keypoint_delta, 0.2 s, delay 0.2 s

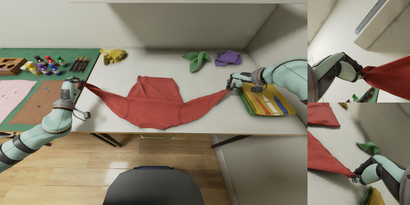R 368 389 330, 0 100 0, -34 0 94, 0, tips 10 29 105, 18 39 105, 3 43 106. L -331 345 329, -1 45 89, 0 89 -45, 0, tips 11 -32 104, 19 -43 106, 3 -41 106. Base. Head 0 41. Camera 1222, 0 84 53, 100 0 0

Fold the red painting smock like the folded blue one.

R496515507500500502498500502t509545472i495473481m503482489 L497506523501544465501549473t508459473i495531481m501514490 B500500500 E500500
